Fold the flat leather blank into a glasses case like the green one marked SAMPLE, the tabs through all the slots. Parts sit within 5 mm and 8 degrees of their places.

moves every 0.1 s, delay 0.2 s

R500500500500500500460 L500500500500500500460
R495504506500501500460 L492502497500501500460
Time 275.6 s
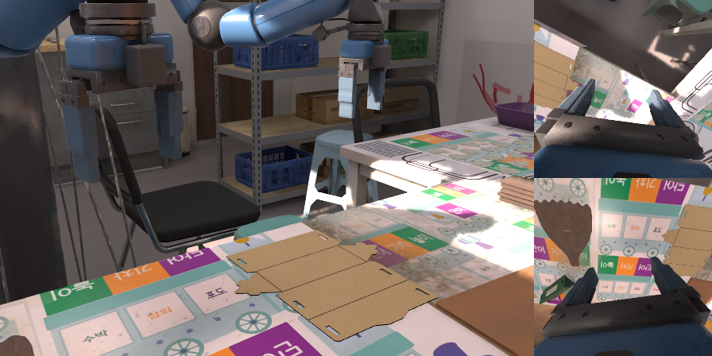C518 R466539382500600500563500578094e405505427 L546547495500600500563500577094e474509524

R488510515500502500460 L479506492500502500460
R482516524500502500500 L467511487500502500500
R477520529500502500460 L459514484500502500500
R474522533500503500460 L454515482500503500460
R472524536500504500460 L451517480500504500460
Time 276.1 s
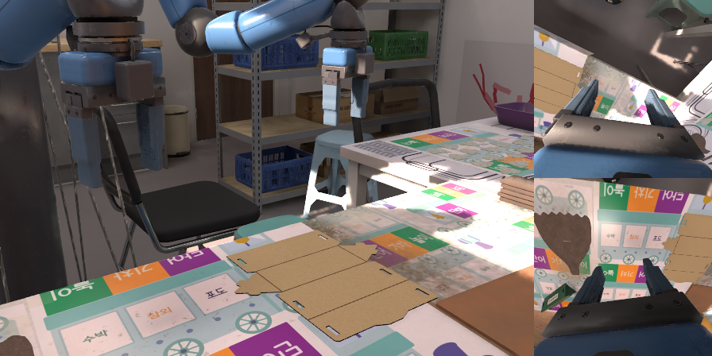C518 R461544389500600500565500576061e400510432 L536551491500600500565500576076e468512524

R472526537500504500460 L449518479499504500460
R472526536500504500500 L449518480499503501460
R473525535501503500500 L451517481500503501500
R475523533501503500500 L454516481500504500500
R478520530500503500500 L460514483
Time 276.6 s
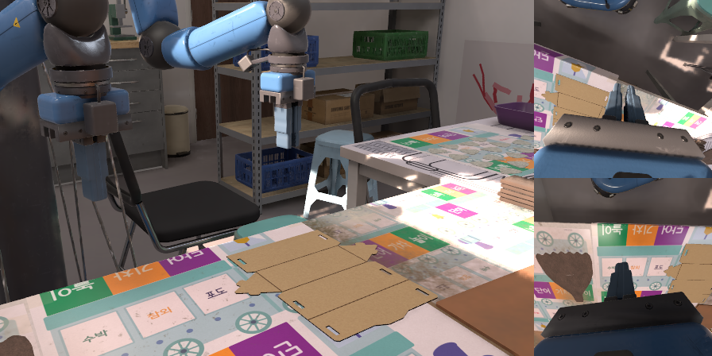C518 R445558409500600499570500571000e381519447 L508561480500600500570500571004e449519528

R481517525500502500500 L467512486499502501500
R488512516 L478508491500502501500
R495505507501501500500 L491504496
L499501499
hold
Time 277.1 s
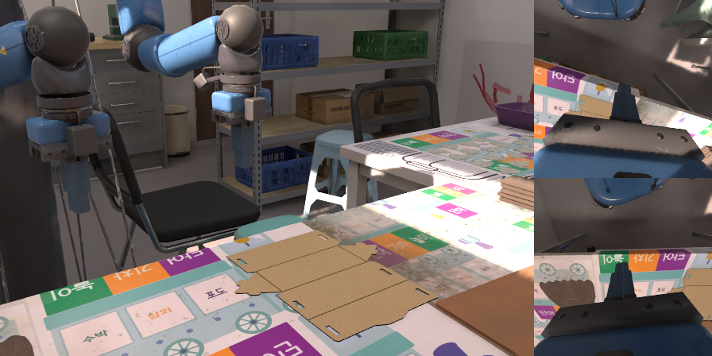C518 R436567422500600500573500568000e365521457 L490567473500600501573499568000e439520532

hold
hold
hold
L499499500
hold
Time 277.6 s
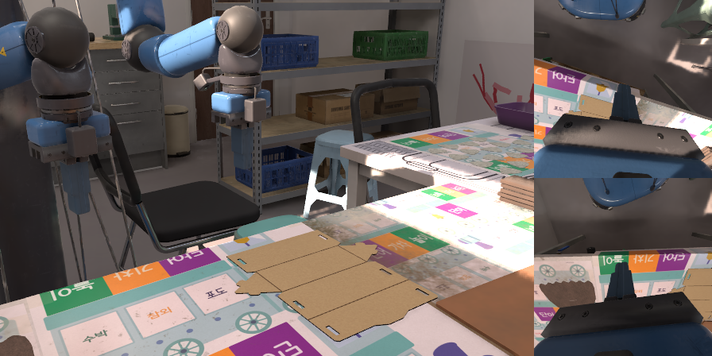C518 R436567422500600500573500568000e365521457 L491567473500600500573500568000e439520532

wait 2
B502501499
B506505497
B512510495
B518514492
B524518489
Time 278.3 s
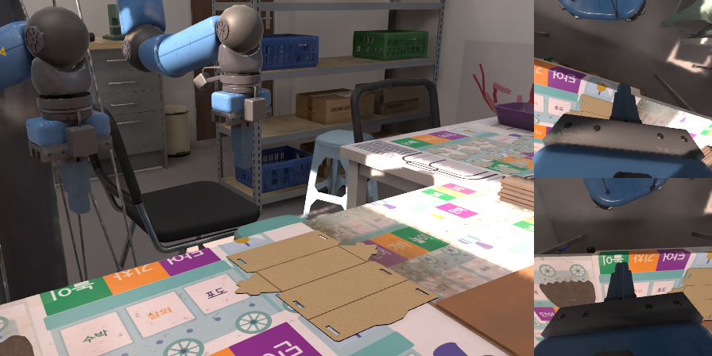C518 R436567422500600500574499568000e366521457 L491567472500600500574500568000e440520532

L503501500 B528522487
B532525486
B535527484
B537529483
B538530483
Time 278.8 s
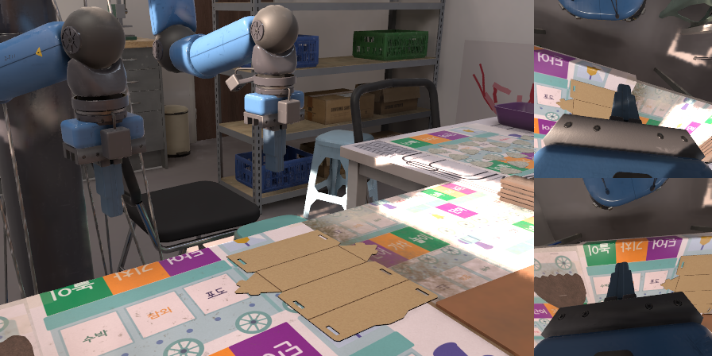C518 R450567419500600500576500564000e380521457 L507567467500600500576500564000e458520529

B538529483
B537528483
B535527484
B532526485
B529523487
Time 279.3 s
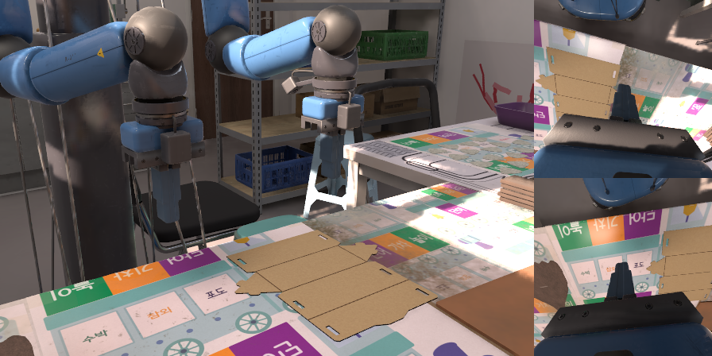C518 R470567414500600500581500559000e403521456 L530567458500600500580500559000e485520523

R499499500 B525519489
B520515491
B514511493
B508507496
hold
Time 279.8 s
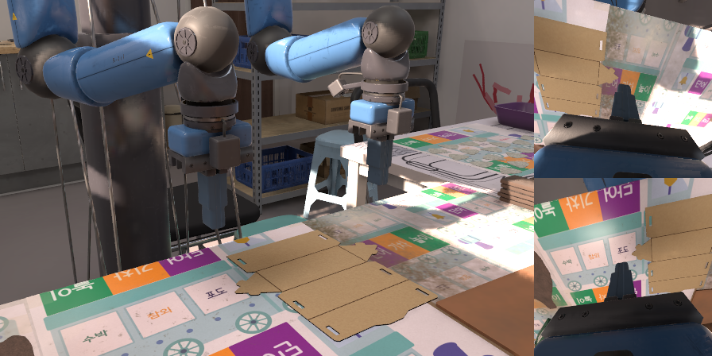C518 R485567409500600500583500555000e420521454 L547567450500600500583500555000e505520517

hold
hold
hold
hold
hold
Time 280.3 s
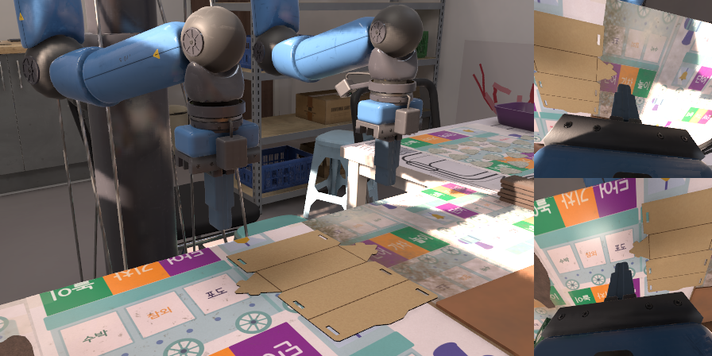C518 R486567408500600500584500555000e422521454 L548567450500600500584500555000e508520517

hold
hold
hold
R500510499 L499510498
R501522498 L500523497
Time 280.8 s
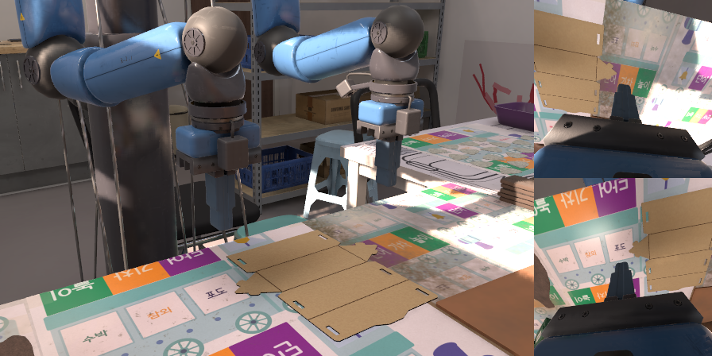C518 R486567408500600500584500555000e422521454 L549567449500600500584500555000e508520517

R501533498499500501500 L501533497
R501539499 L500539498500500499500
R501538501499500501500 L499538500500500498500
R500533501499500501500 L499533500500500498500
R500524501 L499524500
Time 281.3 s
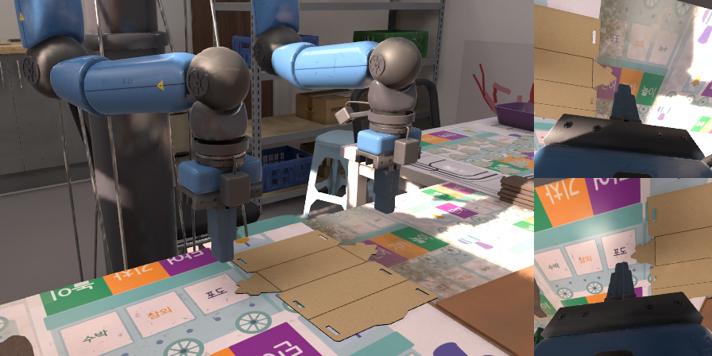C518 R487581408499600500584501555000e422521454 L549581448500600501584499555000e508520517

R501516500 L499516500
R501509500 L500510500
R500505500 L500506500
hold
hold
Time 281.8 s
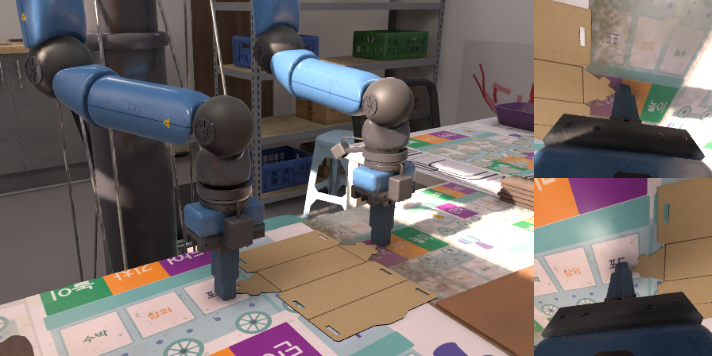C518 R487593408498600499584502555000e423521453 L548593448502600501584498555000e508520516

R502502502 L497502497501500500500
R504501503 L493501495
R504501503 L493501495
R502501502500500500500 L495500497
L496497497
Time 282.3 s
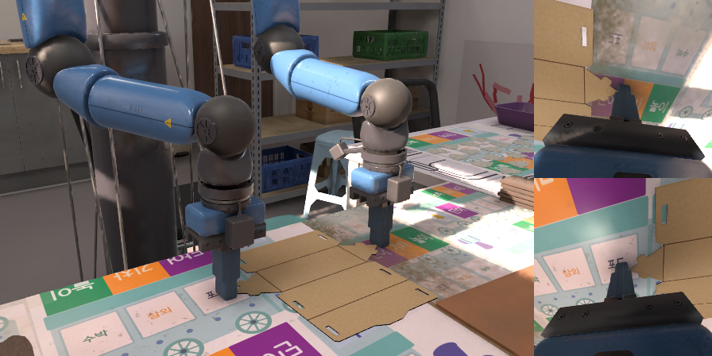C518 R488593408498600499584503555000e424521453 L547593447502600502584497555000e508520515

L496494497
L495489497
L493486496498500502500
L491484494496500505500
L489483493494501508500
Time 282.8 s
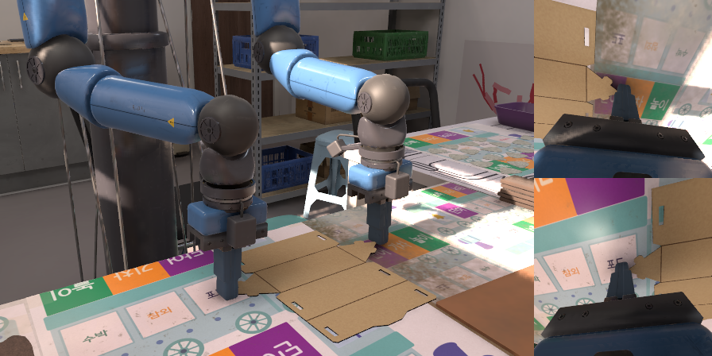C518 R488593408497600498584504555000e424521453 L547590447503600502583496555000e508520515

L486486491493501510500
L484490490494500511500
L481496488495500509500
L480500486495500507500
L478505486496500506500
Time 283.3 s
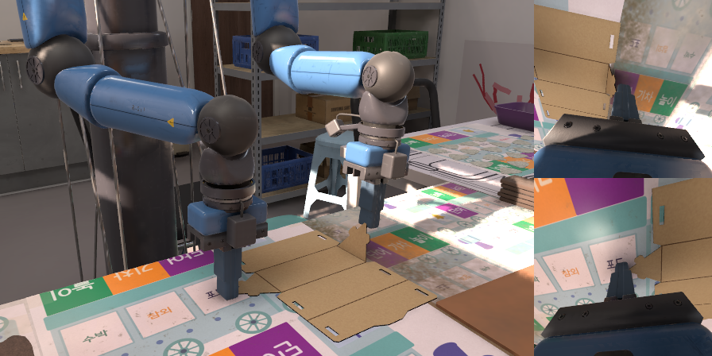C518 R488593408497600498584503555000e424521453 L541582444490599494583512555000e507520517

L479509486496500506500
L482515487497500504500
R502501501 L486518490498500503500
R503501502 L492516494
R504500503 L496512497
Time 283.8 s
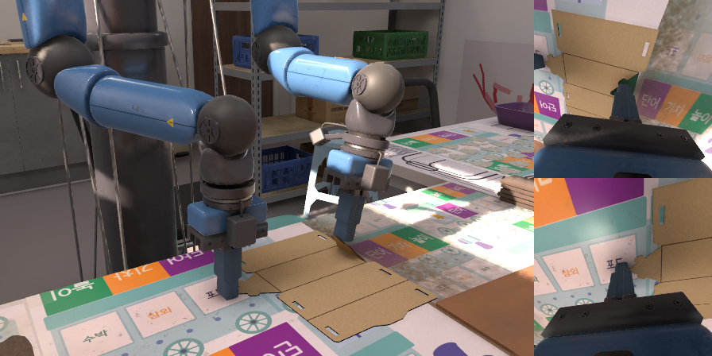C518 R488593408497600498584503555000e424521453 L530586436480597487581524553000e507520515

R504498503 L499506499
R504494503
R505489503
R506486503501500498500
R509484505503499495500
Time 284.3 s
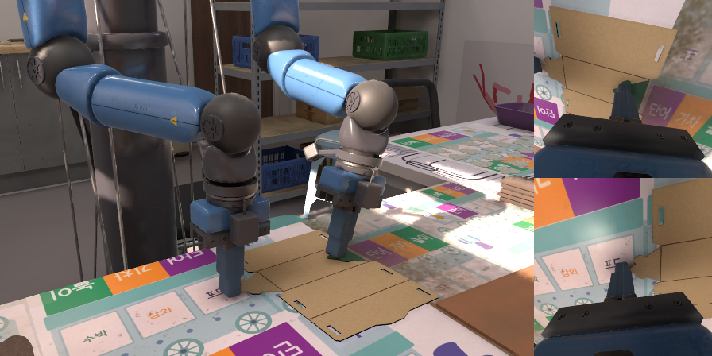C518 R489592409497600498584504555000e424521453 L528591434479597486581526553000e507520514

R511483507505499492500
R513484509507500490500
R516489510507500490500
R521496514506500491500
R526503517506500492500
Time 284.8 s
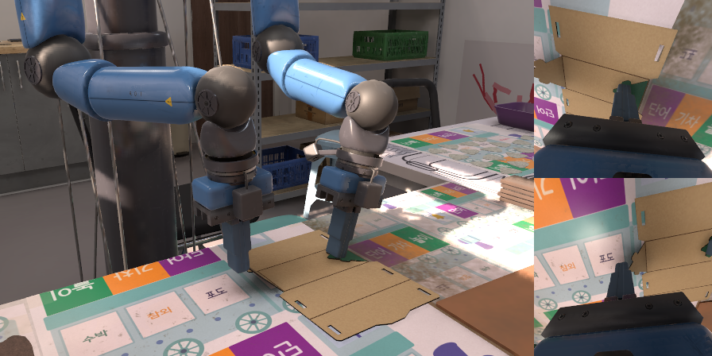C518 R492583411507600504583492555000e423521454 L528591435479597486581525553000e507520514

R527510517505500493500
R525517516504500494500 L499501500
R517520512503500496500 L500496501
R510519507 L503490502
R504512503 L509483506500500499500
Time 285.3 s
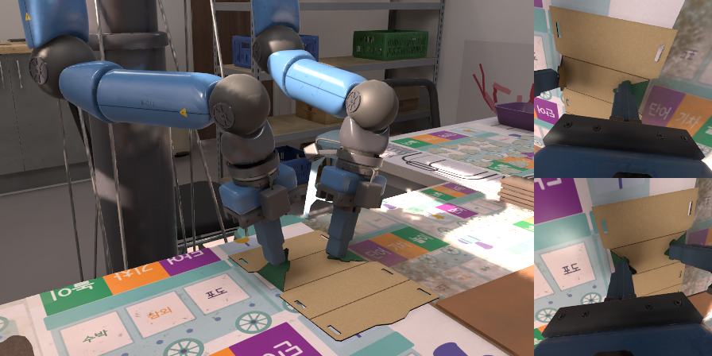C518 R505586420520597513581476553000e425521453 L528591434479597486581526553000e507520514

L515480510501500498500
L521485515502500497500
L524489516502501497500
L519486512501508497500
L511482505499516496500
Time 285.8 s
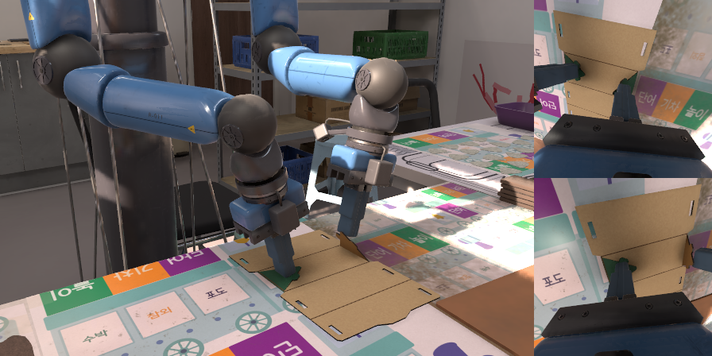C518 R508591422522597514581474553000e427521452 L534583439481597487581523553000e507520516

L504484500497525495500
L499489497495532496500
L495494495494537497500
R499501500 L494497494493540497500
R498496499 L493499492492540497500
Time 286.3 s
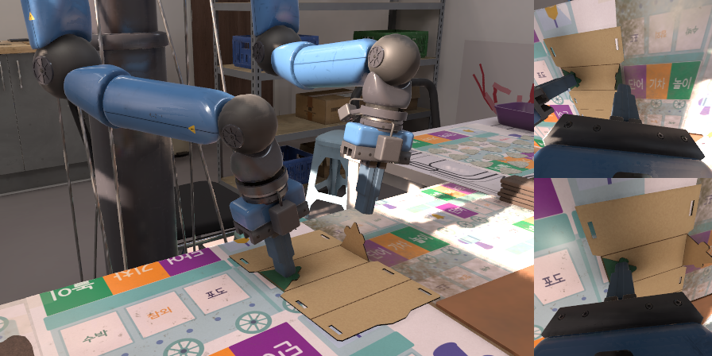C518 R508591422522597514581474553000e427521452 L539575441484598489596518520000e508520516

R496489498 L491500491491540497500
R490483494499500501500 L487501489491538497500
R484480490499500502500 L485502488492536497500
R479484486498500503500 L485504488493531497500
R475490487497497503500 L485508488494525497500
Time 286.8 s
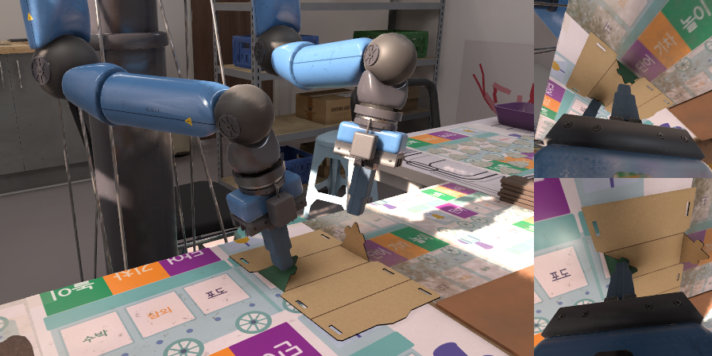C518 R506587420521597514581475553000e425521453 L534575437481597487584510447000e508520515

R473495506495485502500 L486512487496517497500
R475498528493470501500 L486514487498509498500
R484503546491458501500 L486515487499504500500
R495506554490451501500 L486516487
R507510555491447503500 L488516488
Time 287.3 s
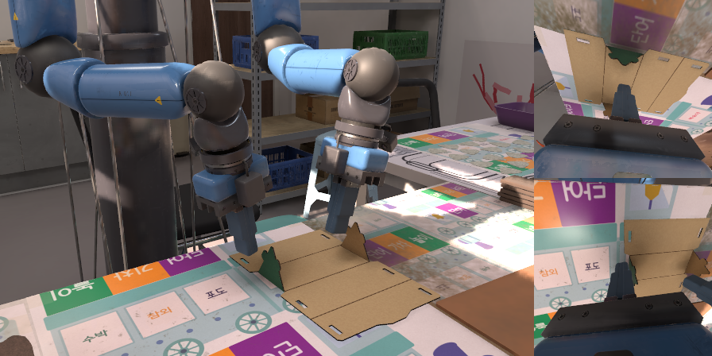C518 R493582422515598510567482572000e416521458 L526580430480597487556500417000e508520512

R515514550492446504500 L490516489
R518516537493447504500 L493514491
R517517522496452503500 L495512494
R512515511498466502500 L497511498
R505512504499482502500 L499509500
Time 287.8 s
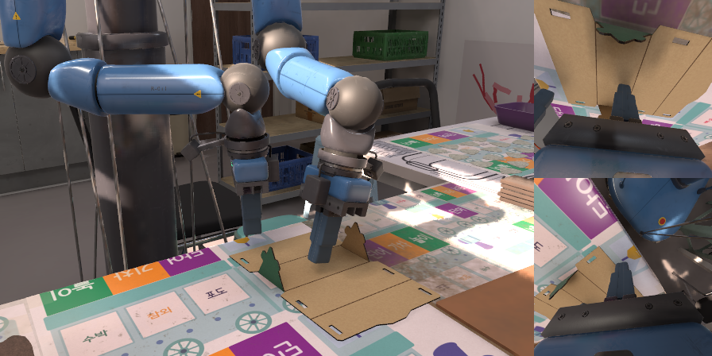C518 R496588448503600502477499597000e415521456 L520589423480597487555500416000e508519506

R501506502500492501500 L499505500
R501502500500498500500
hold
hold
R500495499 L499499501
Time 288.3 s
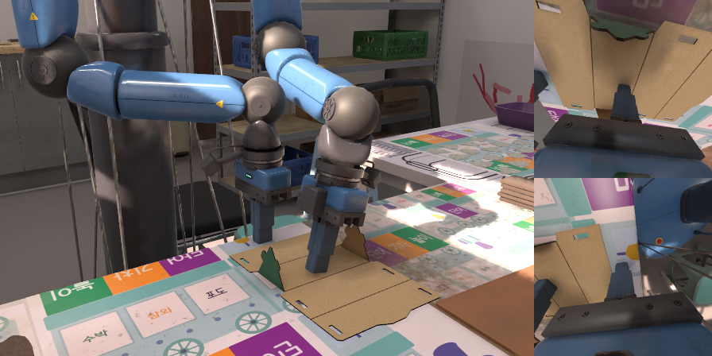C518 R500593451500600500444500583000e421521455 L519592423480597486555499416000e508518505

R500490499 L500493501
R502488499 L501489499500500500500
R503490500 L503490500
R504494501 L503494501
R504499501 L503499500
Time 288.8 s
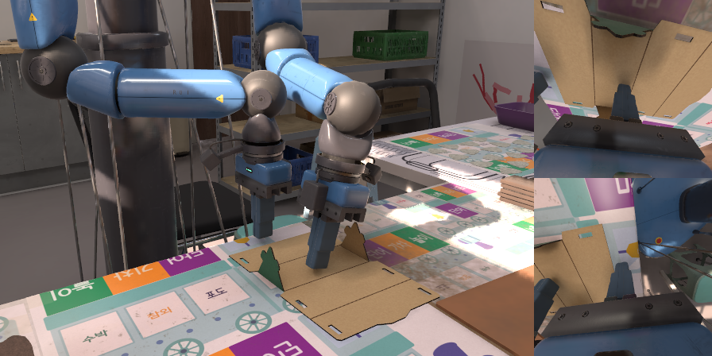C518 R500590451500600500445500583000e421521455 L519589423480597487555500416000e508519506

R502505500 L502505500
R501509499 L501509500
R500511499 L501510500
R500511500 L500510500
R500506501 L500506500
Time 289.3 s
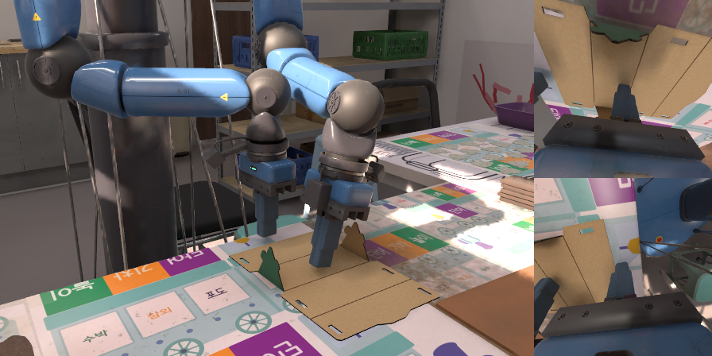C518 R501590451500600500445500583000e422521455 L520590423480597487555500416000e508518506

hold
hold
hold
R503501494
R506500490
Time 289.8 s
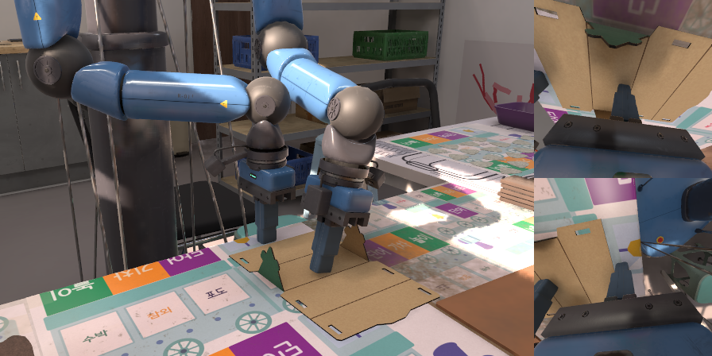C518 R501593451500600500445500584000e423521455 L521592423480597487555500416000e509518505

R506500492
R504498495
R503495497
R503492498499500499500
R503488497496500497500
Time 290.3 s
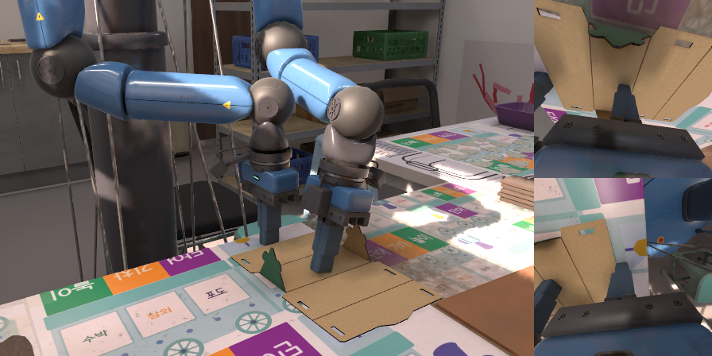C518 R502593449500600500445499584000e424521455 L521592423480597486555499416000e509518505

R504486496493500495500
R505485494489500492500
R506485492486500490500
R506486491485500490500
R507488489484500490500
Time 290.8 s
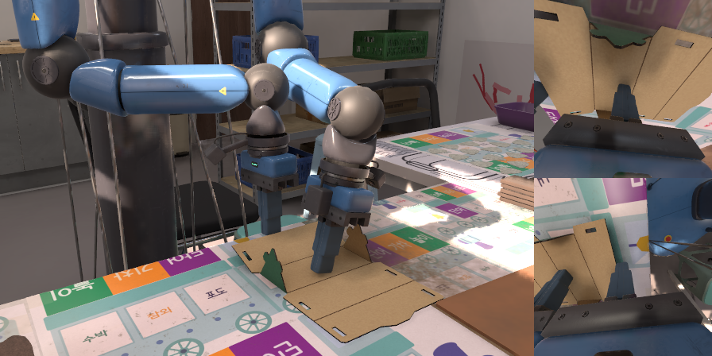C518 R504587447506599490446511583000e421521455 L521592422480597486555499416000e509518505

R510494484484500490500
R513500480485500490500
R513502480486500490500
R512502482487500491500
R511502485490500493500
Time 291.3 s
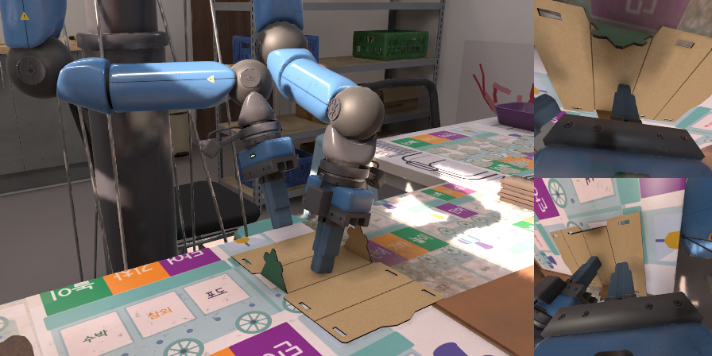C518 R509582440524589462451545575000e415521455 L521592422480597486555499416000e509518505

R509503487493500495500
R507504489
R506505490
R505505493
R503504496
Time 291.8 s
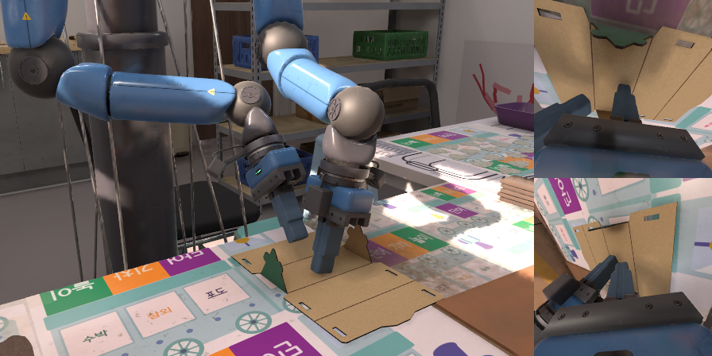C518 R514584432534579449457561566000e416521455 L521592422480597486555499416000e509518505

R499500502 L498502502
R495497507 L499498500
R495499508 L505491494502500498500
R498504506 L514484485503500495500
R500509506 L522485475502500492500
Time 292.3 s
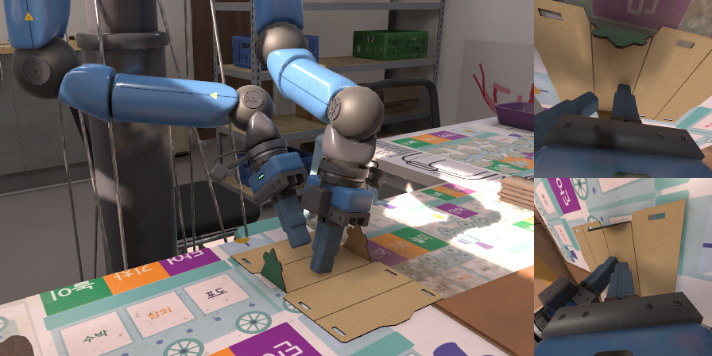C518 R514585431534579449457561566000e417521455 L521591423480597487555500416000e509518505

R501510506 L528490468500500490500
R502509504 L530494464498499488500
R503507503 L528498462496499487500
R502505502 L526502460495499488500
R502503501 L524505461495499490500
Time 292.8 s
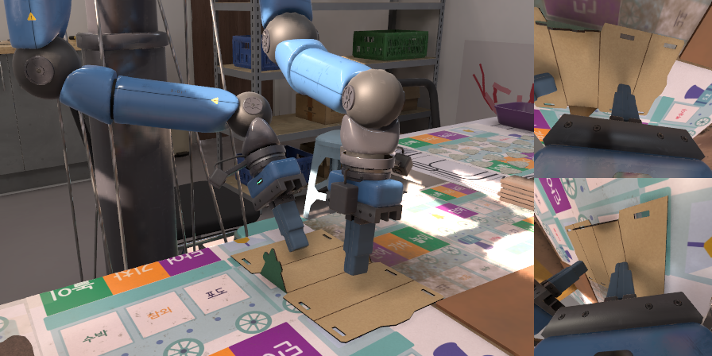C518 R514589434534579449457561566000e418521455 L533585408496599488555492417000e513513491

R502502499 L519508466495500492500
L513511475496500495500
L507514486498500497500
R500499499 L503513495
L501507500
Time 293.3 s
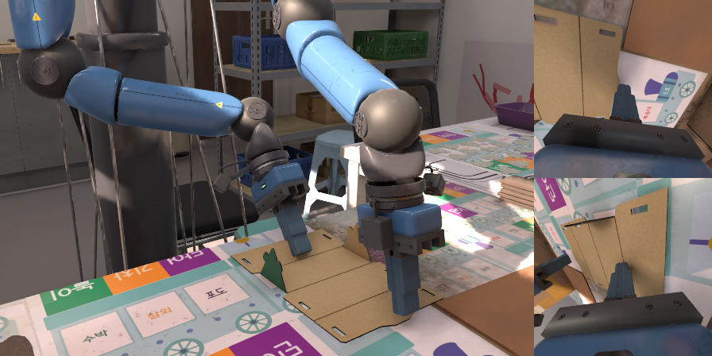C518 R515591434534579449457561566000e420521455 L544589389512597480553477418000e517502473

L500502501
R500500501
hold
R500499500 L500500500
R497494503501500501500 L500495501500499500500
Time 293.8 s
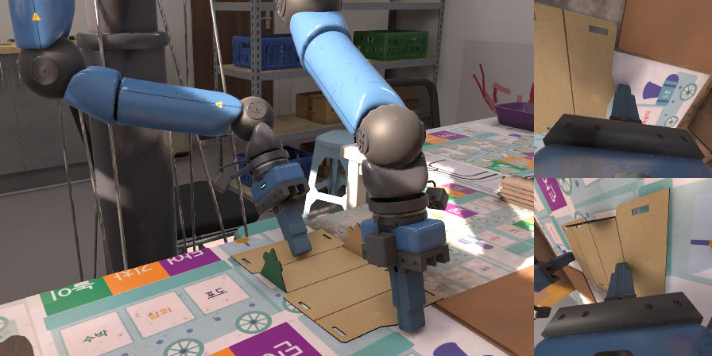C518 R515590434534579449457561566000e420521455 L545592388513597479553475419000e518498468

R494489506504500502500 L499489503
R490490511508500505500 L494486511501500502500
R487494515511500508500 L488487521503500504500
R486496518513500509500 L483490532504501506500
R485498519513500509500 L478493538504501509500
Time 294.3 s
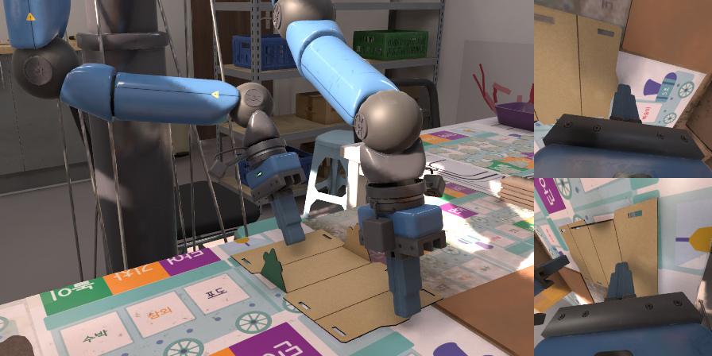C518 R512587438529585456454553571000e417521455 L544588391512597481554477419000e517503474

R484501519513500509500 L474497541505501511500
R485502519513499509500 L471500540505501513500
R486503517514500509500 L469504537503501513500
R487504515514500509500 L470508533501500512500
R490505512512500508500 L477513526499500510500
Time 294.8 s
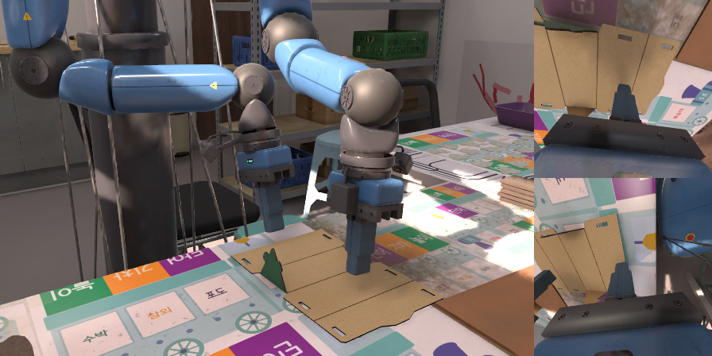C518 R504587448514597479446525581000e416521455 L530585412493599488555494417000e512514493

R494506509511500507500 L485515517498500507500
R497507505508500506500 L492514508
R498508502505500504500 L497510503
R499508501 L497506503
R500507500 L495506507
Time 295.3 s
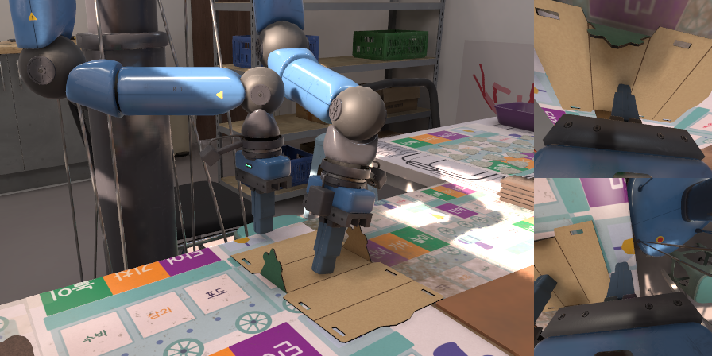C518 R500590453501600499445502583000e420521455 L521592422480597487555500417000e509518504

R500506499 L492506511
R500504499 L492507512
L494507510
hold
hold
